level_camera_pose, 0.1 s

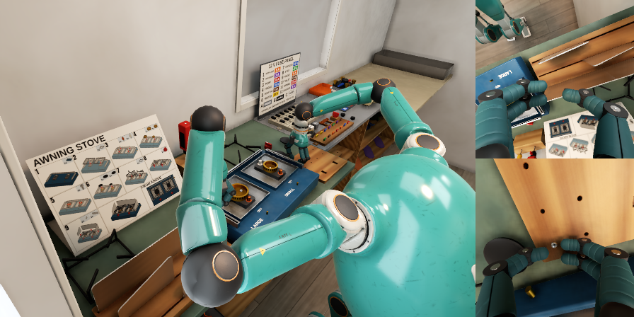R 281 732 1102, 0 100 0, 55 0 -84, 16, tips 0 -17 130, 12 16 131, -12 16 131. L -47 528 572, 0 100 0, -90 0 -43, 20, tips 0 19 129, 12 -18 131, -12 -18 131. Base. Camera 752, 3 55 83, 100 -5 0
R570683526500600500555500416016t500500500i500500500m500500500 L488632393500600500410500457020t500500500i500500500m500500500 B500500500

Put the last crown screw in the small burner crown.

R570685526500600500555500416017 L488632393500600500410500457021
